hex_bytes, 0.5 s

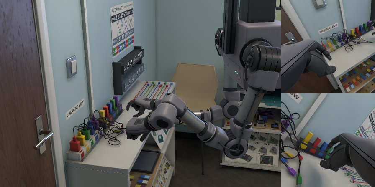R -60 707 1675, -52 77 38, -61 -64 46, 15, tips 21 25 125, 23 77 125, 5 34 76, -11 33 67, -26 33 61. L -32 632 1237, -10 92 39, 88 26 -39, 7, tips 21 -28 125, 22 -66 126, 5 -34 76, -11 -33 67, -26 -33 61. Base. Camera 785, -1 34 94, 100 3 0

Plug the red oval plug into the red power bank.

7FC8768158FD7FE7B6D6280080080080080080080080080080080080080080080073C7BB8377C47E16DEEC2800800800800800800800800800800800800800800800800800800
